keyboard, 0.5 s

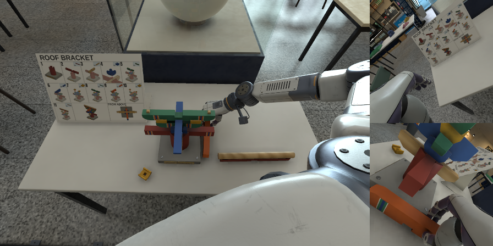R 99 654 457, -12 99 1, -99 -12 7, 19, tips 15 30 124, 23 64 125, 6 64 125, -10 40 59, -21 40 53. L -488 391 97, 0 100 0, 15 0 -99, 96, tips 15 12 123, 21 -106 124, 4 -106 125, -13 -107 122, -28 -104 102. Base. Camera 1436, 0 82 58, 100 0 0

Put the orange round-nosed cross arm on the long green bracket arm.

R> d28 f1 w41 x15 ring 0 1 -1 little 0 1 -1
